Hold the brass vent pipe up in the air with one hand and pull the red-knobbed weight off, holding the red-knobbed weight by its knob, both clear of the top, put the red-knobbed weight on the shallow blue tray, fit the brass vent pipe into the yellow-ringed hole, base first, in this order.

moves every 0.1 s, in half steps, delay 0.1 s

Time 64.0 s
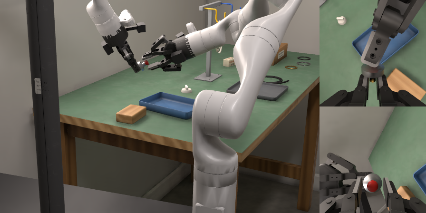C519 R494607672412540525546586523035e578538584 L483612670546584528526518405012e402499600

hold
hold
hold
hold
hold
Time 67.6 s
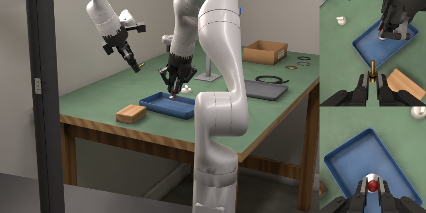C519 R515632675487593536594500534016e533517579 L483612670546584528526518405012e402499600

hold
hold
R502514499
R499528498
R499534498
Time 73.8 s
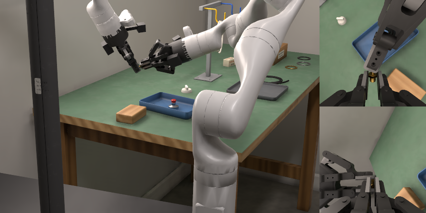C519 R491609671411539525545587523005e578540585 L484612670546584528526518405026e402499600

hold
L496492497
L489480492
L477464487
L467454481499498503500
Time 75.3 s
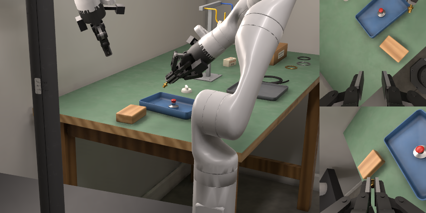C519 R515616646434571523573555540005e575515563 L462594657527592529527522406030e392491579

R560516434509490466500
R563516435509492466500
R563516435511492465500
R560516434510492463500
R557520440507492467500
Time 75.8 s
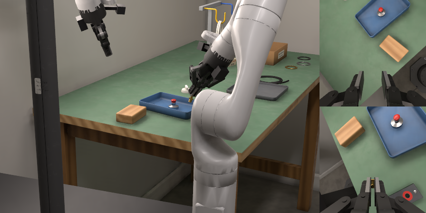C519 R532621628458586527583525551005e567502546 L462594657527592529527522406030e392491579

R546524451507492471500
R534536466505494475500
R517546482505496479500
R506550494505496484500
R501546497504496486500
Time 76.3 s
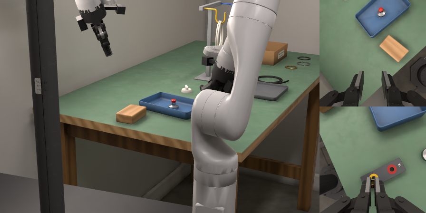C519 R540632620475592530582504556005e562499543 L462594657527592529527522406030e392491579

R498530501502498492500
R497514499
hold
hold
hold
R496504500
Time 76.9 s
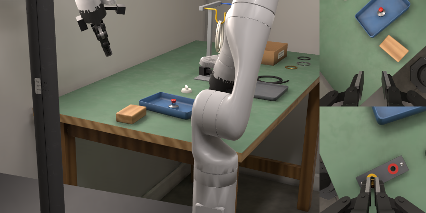C519 R540636620478592531582500557005e561500546 L462594657527592529527522406030e392491579

R494510501
R496514500500504500500
R500510500502508499500
R499506498502516499500
R497504499500524500500
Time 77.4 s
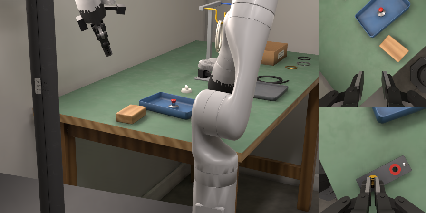C519 R539638620480592533585500553005e560501548 L462594657527592529527522406030e392491579

R500506500500526500500
R500506500500528500500
R501508497500528500500
R499508498500526500500
R499504498500522500500
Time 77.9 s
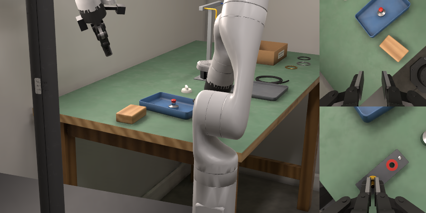C519 R539639620488592537595500530005e551499549 L462594657527592529527522406030e392491579

R498504501499516498500
R498508501
R499508498500502500500
R499506498
hold
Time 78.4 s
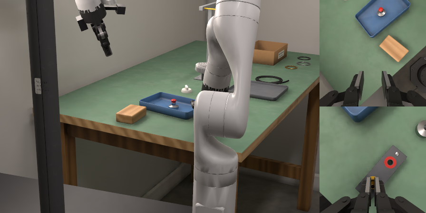C519 R539640621492592538598500521005e548499550 L462594657527592529527522406030e392491579

hold
R500500500500500500500
hold
hold
hold
R500500500500500500524
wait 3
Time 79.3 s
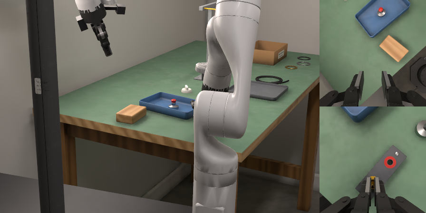C519 R539640621492592538598500520008e547499550 L462594657527592529527522406030e392491579

hold
hold
hold
hold
R500494500
R501482497498500501500
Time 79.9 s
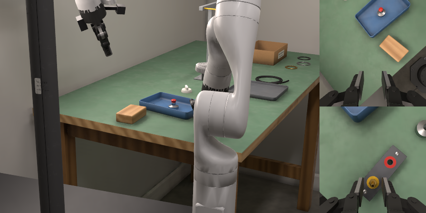C519 R539640620492592538598500520030e547498550 L462594657527592529527522406030e392491579

R501464493
R502446490
R502430487 L500500500
R503422485
R504420482
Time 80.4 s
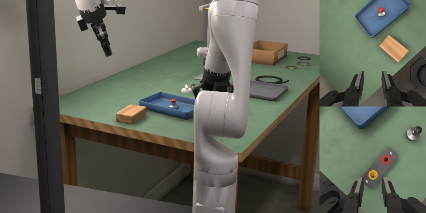C519 R539624617492592538598500521030e541492534 L462594657527592529527522406030e392491579

R504428482
R504442486
R503460489
R502474495
hold
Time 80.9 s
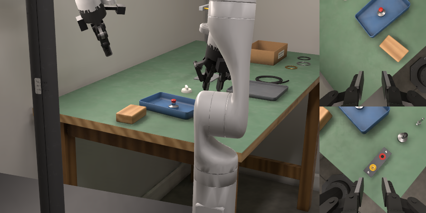C519 R540610614492592538598500520030e537489521 L462594657527592529527522406030e392491579

hold
hold
hold
hold
hold
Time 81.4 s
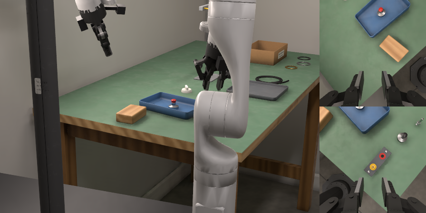C519 R540610614492592538598500520030e537489521 L462594657527592529527522406030e392491579

hold
hold
hold
hold
hold
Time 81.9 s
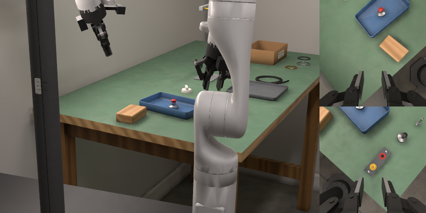C519 R540610614492592538598500520030e537489521 L462594657527592529527522406030e392491579

done
